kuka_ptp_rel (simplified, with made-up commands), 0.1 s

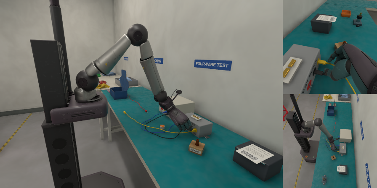R joints 28 50 13 108 61 -41 14, 560 -245 55, 55 -5 -83, -9 -100 0, 11, tips 15 29 124, 15 66 125, 6 44 73, -10 40 65, -21 39 59. Torso joints 681. Base. Camera 45 -779 444, 38 89 -27, 92 -39 1

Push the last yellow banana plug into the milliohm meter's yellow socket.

PTP_REL {A1 -0.47, A2 -1.75, A3 0.61, A4 3.57, A5 -2.11, A6 -1.31, A7 2.15}
GRIP(11.4)
SET_index({index_x 0.0, index_y -0.5, index_z -1.1})
